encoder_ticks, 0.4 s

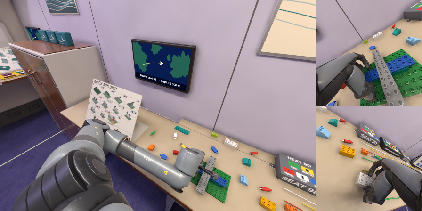R joints 9 54 -48 129 4 -82 82, 463 -199 792, 0 0 -100, 95 -32 0, 14, tips 17 24 108, 26 66 108, 6 44 72, -13 40 64. L joints 24 64 -63 131 8 -76 100, 475 165 807, 6 -10 -99, -95 -32 -2, 25, tips 17 -18 108, 27 -75 109, 6 -44 74, -13 -40 66. Torso joints 621. Base. Head 45 35. Camera 113 62 1394, 58 58 -57, 71 -71 0
2148,2667,1501,3510,2090,1115,2985,14,17,24,108,26,66,108,6,44,72,-13,40,64,2322,2774,1332,3535,2142,1186,3184,25,17,-18,108,27,-75,109,6,-44,74,-13,-40,66,621,0,0,2048,2560,2446

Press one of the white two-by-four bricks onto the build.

2148,2667,1501,3510,2090,1116,2985,1,20,42,101,25,48,99,6,44,68,-13,40,60,2325,2775,1334,3535,2147,1185,3181,26,17,-17,108,27,-76,109,6,-44,75,-13,-41,66,621,0,0,2048,2559,2446
